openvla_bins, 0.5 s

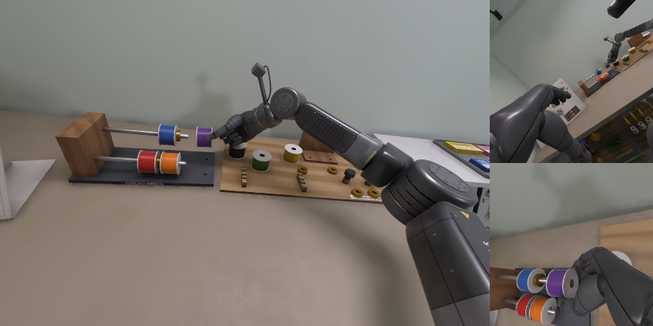R -92 -70 560, -89 46 -7, -14 -12 98, 33, tips 15 14 125, 15 78 125, 6 45 63, -10 42 56, -22 41 51. L -333 158 -109, -9 40 91, -9 91 -41, 96, tips 15 12 123, 21 -106 124, 4 -106 125, -13 -107 122, -28 -104 102. Base. Head -24 20. Camera 1171, 13 -80 -59

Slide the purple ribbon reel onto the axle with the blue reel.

103 127 125 128 128 128 47 128 128 128 128 128 128 128 128 128 128 128 128 128 128 128 128 128 128 128 128 128 255 128 128 128 128 128 128 128 128 128 128 128 128 128 128 128 128 128 128 128 128
